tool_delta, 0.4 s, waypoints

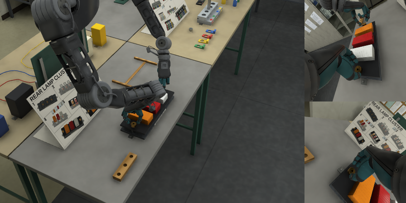R -96 1197 1188, -1 100 1, -99 -1 15, 32, tips 15 23 124, 23 70 125, 6 70 125, -10 41 65. L 45 1200 1462, 0 100 0, -5 0 100, 33, tips 15 -23 124, 24 -71 125, 7 -71 126, -10 -40 66. Base. Camera 1280, 0 67 74, 100 0 0

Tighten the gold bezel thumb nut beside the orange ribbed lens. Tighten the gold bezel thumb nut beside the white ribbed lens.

R500500500500501447501t500499500i500500500m499500500r500500500 L500498500501499444500t500501500i500500501m500501500r500500500 B500500500
